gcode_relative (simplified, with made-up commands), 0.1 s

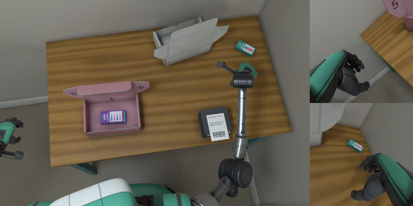R 617 -516 919, 5 6 -100, 77 -64 0, 65, tips 15 7 125, 21 87 125, 4 87 125, -13 88 121, -27 89 109. L 424 406 920, 18 -2 -98, -98 8 -18, 35, tips 15 -22 125, 21 -72 125, 4 -72 126, -13 -72 122, -27 -74 109. Base. Camera 124 -134 2111, 31 -2 -95, -6 -100 0

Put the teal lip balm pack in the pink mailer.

T1 G91 G1 X0.0 Y0.0 Z0.0 A0.0 B0.0 C0.0 S64.9
T2 G91 G1 X0.0 Y0.0 Z0.0 A0.0 B0.0 C0.0 S35.3
M100 (base) 0.6 -22.0 0.7
